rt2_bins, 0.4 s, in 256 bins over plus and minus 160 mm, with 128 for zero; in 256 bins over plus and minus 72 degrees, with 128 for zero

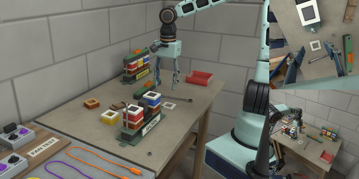R 412 66 132, 1 -1 -100, 91 41 0, 68. Base. Camera -319 717 530, 76 -51 -40, -56 -83 0

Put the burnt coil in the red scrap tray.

0 103 196 147 128 128 128 129 128 128 128
